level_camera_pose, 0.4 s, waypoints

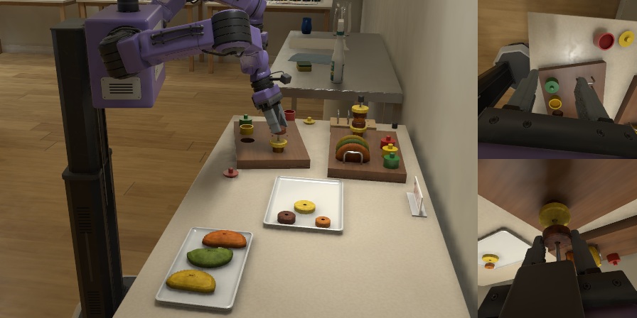R 125 538 1545, 37 91 -20, 46 0 89, 42. L 53 433 1878, 1 100 4, 96 0 -28, 56. Base. Camera 649, 0 39 92, 100 -1 0
R531635636537591480546500589042 L513608719501600504596500472056 B500500500

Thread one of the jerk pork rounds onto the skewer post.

R531641636538591480546500589041 L513608720
